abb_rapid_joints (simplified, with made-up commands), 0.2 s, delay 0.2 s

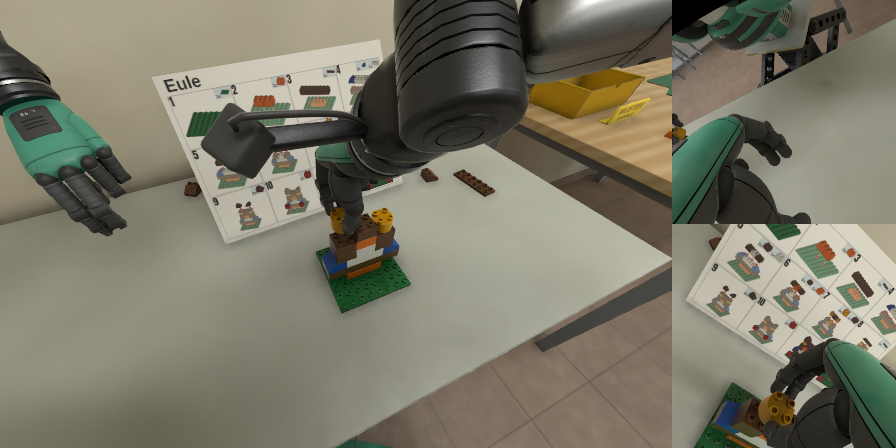R joints 147 29 -107 125 84 -59 73, 441 43 155, 1 1 -100, 88 48 1, 25, tips 15 26 124, 24 65 126, 6 66 125, -10 43 56, -22 42 51. L joints 118 79 -87 93 130 -115 -103, 420 379 153, 0 -1 -100, 64 77 0, 56, tips 15 -11 124, 24 -82 125, 6 -82 125, -10 -40 66, -22 -39 60. Torso joints 116. Base. Head 8 30. Camera 221 12 383, 66 12 -74, 13 -99 -4
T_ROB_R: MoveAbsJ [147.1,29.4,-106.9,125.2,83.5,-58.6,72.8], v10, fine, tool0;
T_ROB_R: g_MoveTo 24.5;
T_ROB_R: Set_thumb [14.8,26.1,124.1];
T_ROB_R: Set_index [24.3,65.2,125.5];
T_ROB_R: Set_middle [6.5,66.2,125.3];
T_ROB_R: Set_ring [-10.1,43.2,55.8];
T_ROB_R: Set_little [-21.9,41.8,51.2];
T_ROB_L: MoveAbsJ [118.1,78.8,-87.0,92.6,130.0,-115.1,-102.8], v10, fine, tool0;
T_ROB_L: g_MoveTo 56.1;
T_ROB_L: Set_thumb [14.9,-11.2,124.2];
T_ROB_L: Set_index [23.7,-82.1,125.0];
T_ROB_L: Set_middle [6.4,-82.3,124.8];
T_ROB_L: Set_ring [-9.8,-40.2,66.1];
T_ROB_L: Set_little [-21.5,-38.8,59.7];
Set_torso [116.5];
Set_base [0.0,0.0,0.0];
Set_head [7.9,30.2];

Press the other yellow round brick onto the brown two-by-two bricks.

T_ROB_R: MoveAbsJ [147.0,29.7,-107.1,125.5,83.2,-58.8,73.4], v10, fine, tool0;
T_ROB_R: g_MoveTo 9.4;
T_ROB_R: Set_thumb [15.8,41.2,120.1];
T_ROB_R: Set_index [22.9,57.0,123.4];
T_ROB_R: Set_middle [5.8,58.9,123.0];
T_ROB_R: Set_ring [-10.3,43.5,55.6];
T_ROB_R: Set_little [-21.5,41.8,51.2];
T_ROB_L: Set_thumb [15.0,-11.9,124.2];
T_ROB_L: Set_index [23.7,-82.3,125.0];
T_ROB_L: Set_middle [6.4,-82.0,124.8];
T_ROB_L: Set_ring [-9.9,-40.4,65.5];
T_ROB_L: Set_little [-21.4,-38.8,59.8];
Set_base [0.0,-0.1,0.0];
Set_head [7.8,30.2];
